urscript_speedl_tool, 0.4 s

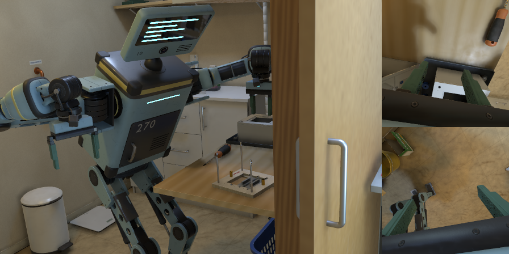R -360 370 1120, 0 100 0, -81 0 -58, 110. L 253 374 1569, -1 100 0, -82 -1 57, 61. Base. Camera 542, -2 26 97, 100 7 0

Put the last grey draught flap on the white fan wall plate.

speedl(in_tool([0.000, 0.000, 0.000, 0.00, 0.00, 0.00]), a=5) # right
rq_move(0) # right
speedl(in_tool([-0.265, -0.018, -0.013, -0.01, 0.01, -0.77]), a=5) # left
rq_move(114) # left
set_base([0.000, 0.000, 0.000])
